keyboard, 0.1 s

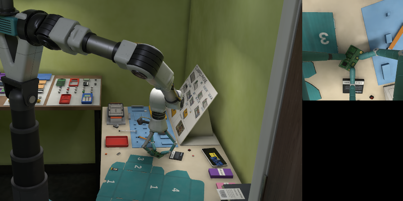R 62 897 1446, 0 100 1, 66 -1 75, 37, tips 0 -25 167, 21 12 167, -21 12 167. Base. Camera 1677, 2 39 92, 100 -4 0

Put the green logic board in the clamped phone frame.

> r3 x15
